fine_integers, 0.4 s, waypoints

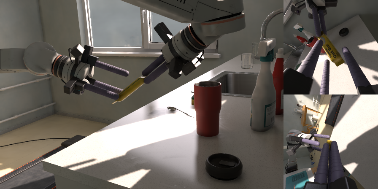R 735 -266 205, 12 81 -58, 90 -34 -28, 9. L 704 -195 178, 28 -90 -33, -92 -16 -36, 62. Camera 117 -643 350, 81 53 -26, 53 -85 -6
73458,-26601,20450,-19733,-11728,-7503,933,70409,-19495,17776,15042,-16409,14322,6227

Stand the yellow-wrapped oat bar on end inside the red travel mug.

77017,-29192,24952,-21855,-12461,-7942,768,68757,-14052,19787,14980,-16458,14260,9386
